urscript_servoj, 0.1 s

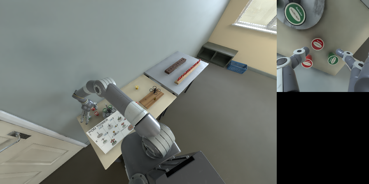R joints -21 73 24 62 -44 64 -107, 610 383 918, -9 -2 -100, -73 69 6, 76, tips 0 -50 176, 30 124 157, 0 48 178, -30 125 157. Torso joints 956. Base. Camera 9 126 1818, 57 -26 -78, -41 -91 0
servoj([-0.3737, 1.2761, 0.4190, 1.0887, -0.7600, 1.1102, -1.8694])
rq_move(129)
set_thumb([0.000, -0.050, 0.176])
set_index([0.030, 0.124, 0.157])
set_middle([0.000, 0.048, 0.178])
set_ring([-0.030, 0.125, 0.157])
set_torso([0.956])
set_base([0.000, 0.000, 0.0000])

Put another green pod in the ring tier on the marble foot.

servoj([-0.3890, 1.2679, 0.4396, 1.1453, -0.7367, 0.8925, -1.7244])
rq_move(128)
set_thumb([0.000, -0.051, 0.176])
set_middle([0.000, 0.049, 0.178])
set_ring([-0.030, 0.124, 0.157])
set_base([0.000, 0.000, -0.0003])
